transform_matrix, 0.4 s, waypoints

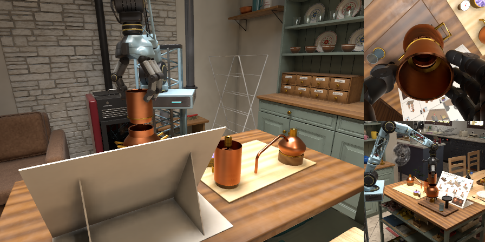R 656 100 321, 0 1 -100, 11 99 1, 78, tips 0 -51 176, 30 41 178, 0 50 178, -30 40 178. Camera 1348 331 436, -95 -13 -28, -12 99 -3
matrix: -0.994 0.108 0.003 0.656 0.108 0.994 0.013 0.100 -0.002 0.013 -1.000 0.321; gripper: 0.078; thumb: 0.000 -0.051 0.176; index: 0.030 0.041 0.178; middle: 0.000 0.050 0.178; ring: -0.030 0.040 0.178

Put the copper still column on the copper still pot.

matrix: -0.994 0.108 0.008 0.657 0.108 0.994 0.010 0.098 -0.007 0.010 -1.000 0.319; gripper: 0.063; thumb: 0.000 -0.035 0.174; index: 0.030 0.033 0.177; middle: 0.000 0.038 0.177; ring: -0.030 0.033 0.177
